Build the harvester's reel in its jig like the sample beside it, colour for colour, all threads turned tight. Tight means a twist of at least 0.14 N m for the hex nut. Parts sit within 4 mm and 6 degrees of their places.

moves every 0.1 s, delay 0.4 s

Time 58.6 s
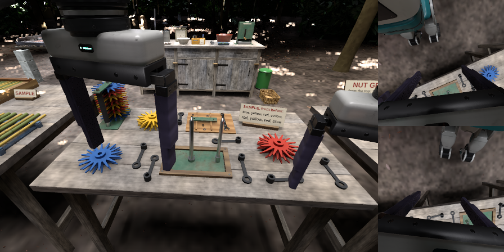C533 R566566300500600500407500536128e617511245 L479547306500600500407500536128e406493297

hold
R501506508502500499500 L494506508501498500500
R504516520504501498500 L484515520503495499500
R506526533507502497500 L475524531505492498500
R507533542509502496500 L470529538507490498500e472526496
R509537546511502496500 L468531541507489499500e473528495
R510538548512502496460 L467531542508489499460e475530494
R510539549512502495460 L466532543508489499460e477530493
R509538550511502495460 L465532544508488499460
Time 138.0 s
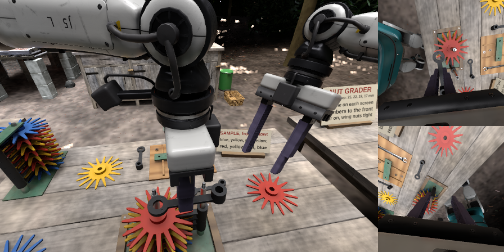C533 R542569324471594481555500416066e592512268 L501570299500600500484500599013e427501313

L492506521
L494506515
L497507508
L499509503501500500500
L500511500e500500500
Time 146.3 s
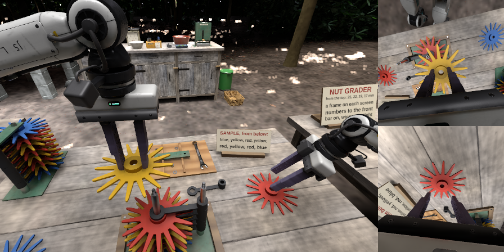C533 R573616350454587519461500408066e607540264 L475570320499600501400499491038e403520311

hold
hold
L501504500500495500500
L500509500500491500500
L500513500500494500500
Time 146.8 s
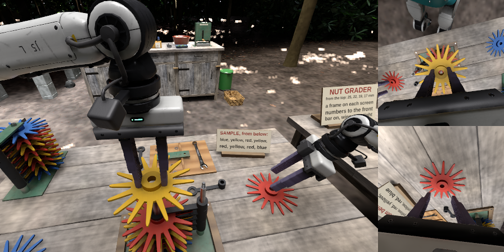C533 R573616350454587519461500408066e607540264 L484571311500600500400500492038e410517314

L500515500
L500516500
L500516500
L500519500
L500523500
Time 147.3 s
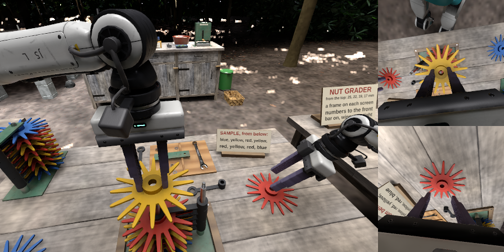C533 R573616350454587519461500408066e608540264 L484574311500600500401500483038e410519314

L500526500
L500526500
L500521500e500506501
L500514500
L500507500
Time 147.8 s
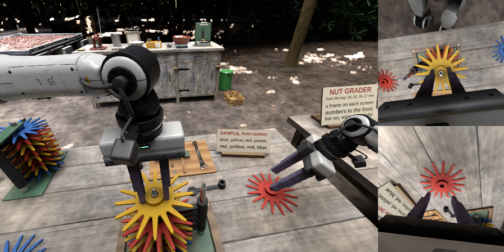C533 R573616350454587519461500408066e608540264 L484585311500600500401500483038e409524316

hold
hold
hold
L500500500500500500518
hold
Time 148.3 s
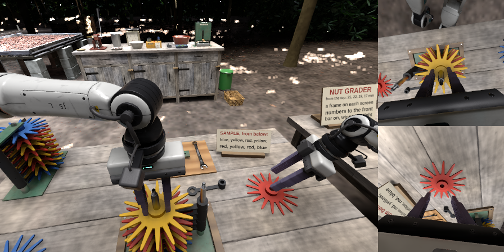C533 R573616350454587519461500408066e608540264 L484595311500600500401500483038e409527316

hold
hold
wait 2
L500493500
L500482501500499500500
L501469505500496500500
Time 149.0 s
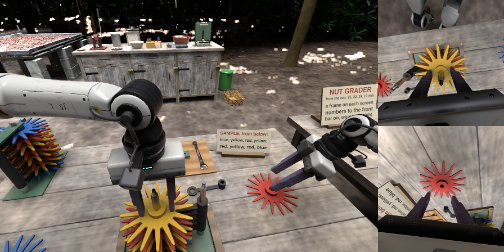C533 R573616350454587519461500408066e608540264 L484595311500600500401500483056e409527316

L502458512500491501500
L504463523500483501500
L507481537500474500500e509488501
L508502547500467500474
L509518550500465500500
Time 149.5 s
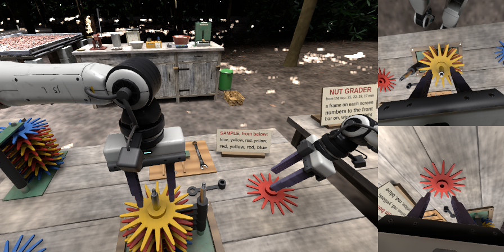C533 R573616350454587519461500408066e608540264 L485585313500600500402500479056e409525316

L513528546500464500500
L520531541501463500500
L529534532502464500500
L536538522502467500500
L539541514501470500500
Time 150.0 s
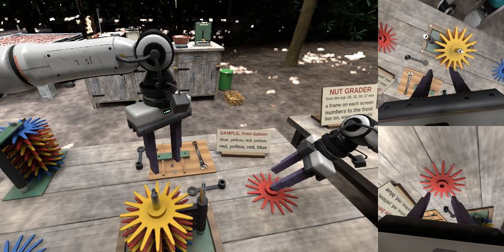C533 R573616350454587519461500408066e608540264 L489582335500600499428499431041e415521317

L539543511501472500500e540516508
L537541510501474499500e538514505
L532536508501477499500e534517503
L526530506501481500500e529517501
L521523505501486499500
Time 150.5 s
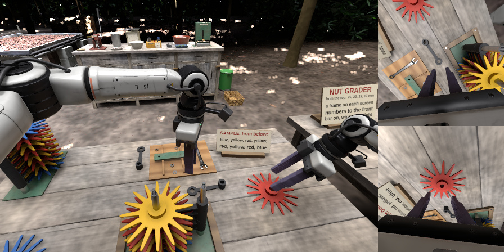C533 R573616350454587519461500408066e608540264 L506601348499600499482499402030e434528324

L513515503501491499500
L505507501
L501502500
hold
hold
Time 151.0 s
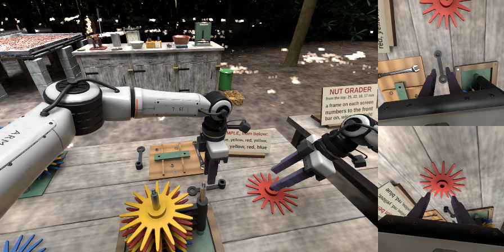C533 R573616350454587519461500408066e608540264 L520617352499600499517499401030e452536325

L500509500
L500518500
L499523500
L499522501
L500518501
L500513500
